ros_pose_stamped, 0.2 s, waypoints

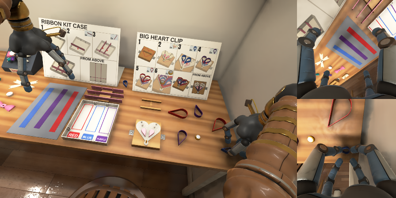R 372 -489 55, 0 0 -100, -66 -75 0, 41, tips 0 -31 179, 31 0 179, 0 30 179, -31 0 179. L 479 340 159, 0 0 -100, 0 -100 0, 195, tips 0 110 179, 110 0 179, 0 -110 179, -110 0 179. Camera 67 -150 569, 67 7 -74, 19 -98 8
right_pose: {position: {x: 0.3723, y: -0.4890, z: 0.0547}, orientation: {x: 0.936, y: -0.353, z: 0.000, w: 0.000}}
right_gripper: {position: 0.0411}
right_thumb: {thumb_x: 0.0000, thumb_y: -0.0305, thumb_z: 0.1786}
right_index: {index_x: 0.0305, index_y: 0.0001, index_z: 0.1786}
right_middle: {middle_x: -0.0003, middle_y: 0.0302, middle_z: 0.1792}
right_ring: {ring_x: -0.0307, ring_y: -0.0004, ring_z: 0.1792}
left_pose: {position: {x: 0.4790, y: 0.3404, z: 0.1592}, orientation: {x: -1.000, y: 0.000, z: 0.001, w: 0.001}}
left_gripper: {position: 0.1954}
left_thumb: {thumb_x: 0.0000, thumb_y: 0.1098, thumb_z: 0.1788}
left_index: {index_x: 0.1098, index_y: 0.0000, index_z: 0.1788}
left_middle: {middle_x: 0.0000, middle_y: -0.1098, middle_z: 0.1788}
left_ring: {ring_x: -0.1098, ring_y: 0.0000, ring_z: 0.1788}

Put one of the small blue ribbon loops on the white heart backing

right_pose: {position: {x: 0.3724, y: -0.4880, z: 0.0415}, orientation: {x: 0.936, y: -0.353, z: -0.001, w: 0.000}}
right_gripper: {position: 0.0418}
right_thumb: {thumb_x: 0.0000, thumb_y: -0.0311, thumb_z: 0.1784}
right_index: {index_x: 0.0306, index_y: 0.0001, index_z: 0.1786}
right_middle: {middle_x: -0.0003, middle_y: 0.0303, middle_z: 0.1792}
right_ring: {ring_x: -0.0308, ring_y: -0.0004, ring_z: 0.1791}
left_pose: {position: {x: 0.4789, y: 0.3404, z: 0.1592}, orientation: {x: -1.000, y: 0.000, z: 0.000, w: 0.000}}
